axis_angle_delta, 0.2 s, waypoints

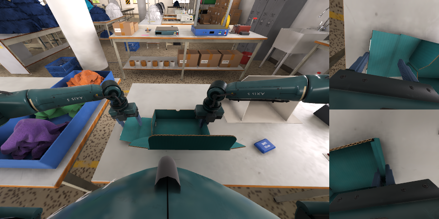R 448 -185 844, 0 1 -100, 1 -100 -1, 9. L 449 175 845, 1 -15 -99, 2 -99 15, 81. Base. Head 1 45. Camera 110 2 1289, 71 1 -71, 2 -100 0

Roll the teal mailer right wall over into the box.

right position: 0.0 0.1 -0.5; rotation: -0.99 -0.02 0.13 0.7; gripper: 0.0
left position: 0.0 -1.9 2.5; rotation: -0.95 0.30 0.00 1.6; gripper: 8.0
base: 0.0 0.0 0.0
head: 0.0 -0.1
